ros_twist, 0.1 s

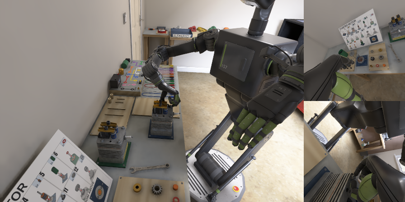R 371 -81 116, 17 42 -89, -91 42 2, 4, tips 17 34 106, 18 61 108, 7 43 74, -10 40 66, -22 39 60. L 405 344 339, 0 0 -100, -100 0 0, 96, tips 15 12 123, 21 -106 124, 4 -106 125, -13 -107 122, -28 -104 102. Base. Camera 780 530 652, -36 -74 -56, -90 43 2

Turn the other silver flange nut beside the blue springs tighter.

right_twist: {linear: {x: -0.004, y: -0.004, z: 0.000}, angular: {x: 0.03, y: -0.01, z: -0.21}}
right_gripper: {position: 0.001}
right_thumb: {thumb_x: 0.000, thumb_y: 0.000, thumb_z: 0.000}
right_index: {index_x: 0.000, index_y: 0.000, index_z: 0.000}
right_middle: {middle_x: 0.000, middle_y: 0.000, middle_z: 0.000}
right_ring: {ring_x: 0.000, ring_y: 0.000, ring_z: 0.000}
right_little: {little_x: 0.000, little_y: 0.000, little_z: 0.000}
left_twist: {linear: {x: 0.000, y: 0.000, z: 0.000}, angular: {x: 0.00, y: 0.00, z: 0.00}}
left_gripper: {position: 0.096}
left_thumb: {thumb_x: 0.000, thumb_y: 0.000, thumb_z: 0.000}
left_index: {index_x: 0.000, index_y: 0.000, index_z: 0.000}
left_middle: {middle_x: 0.000, middle_y: 0.000, middle_z: 0.000}
left_ring: {ring_x: 0.000, ring_y: 0.000, ring_z: 0.000}
left_little: {little_x: 0.000, little_y: 0.000, little_z: 0.000}
cmd_vel: {linear: {x: 0.000, y: 0.000}, angular: {z: 0.00}}
